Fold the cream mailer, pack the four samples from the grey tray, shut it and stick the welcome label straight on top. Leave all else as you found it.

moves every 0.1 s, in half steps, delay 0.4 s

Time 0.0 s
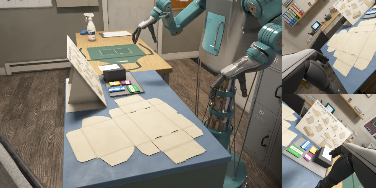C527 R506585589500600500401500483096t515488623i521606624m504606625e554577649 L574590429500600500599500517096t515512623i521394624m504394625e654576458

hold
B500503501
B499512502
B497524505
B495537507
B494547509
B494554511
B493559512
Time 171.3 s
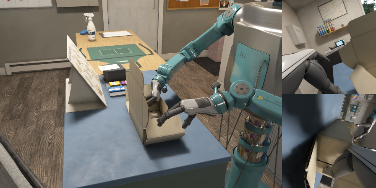C527 R499635489418551476526496403000t514538624i522550625m504552625e570599582 L526607412443581517578546542091t515507624i521404627m504399626e634588373

L499534506t500501500i500501500m500501500
Lt500498500i500502500m500503500
Lt500496500i500504500m500503500
Lt500500499i500502500
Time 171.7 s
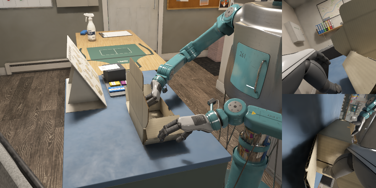C527 R499635489418551476526496404000t514538624i522550625m504552625e570599582 L526626414443581517578546542061t515491625i521415625m504416626e636597380

L498500501t500500499i500501500m500501500
L496500511t500493500i500505500m500504500
L492500522t500498500i501500500m500501500
L491500527i500499500
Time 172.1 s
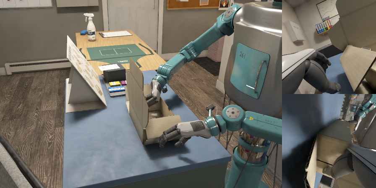C527 R499635489418551476526496403000t514538624i522550625m504552625e570599582 L526628415443580517578546542057t515489625i521418625m504417626e636597380

L491500527t500502500
L491500527i500499500
L491498527497500500500
L490492526490500497500
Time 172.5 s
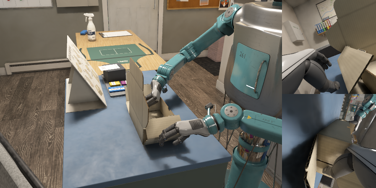C527 R499635489418551476526496403000t514538624i522550625m504552625e570599582 L525628418443580517578546542053t515487624i521420625m504419626e635598381

L490486526486500496500
L493484526482500494500
L493484526481500495500
L492488529479500493500e466498514
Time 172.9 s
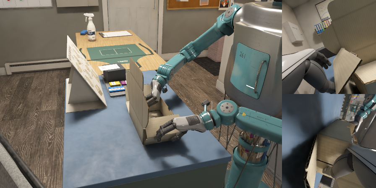C527 R499635489418551476526496403000t514538624i522550625m504552625e570599582 L523627423444581515578547541055t515488624i521418625m504418626e631601386

L490490529479500493500
L490492529481500495500
L491494527483500495500
L494496518490500497500
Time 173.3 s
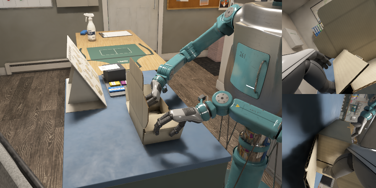C527 R499635489418551476526496404000t514538624i522550625m504552625e570599582 L522625428446584505580549535055t515488624i521418625m504418626e626602388

L497498510496500498500
Lt503500501
Lt504500501
hold
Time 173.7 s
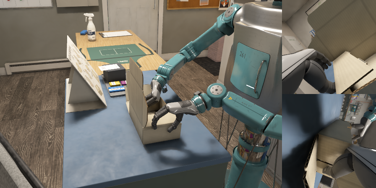C527 R499635489418551476526496404000t514538624i522550625m504552625e570599582 L520623433450586494582550529055t513488624i521418625m504418626e619602392

L497502502500508500500
L498502504500522500500t505500500
L498502504498532501500
L499500506500536503500
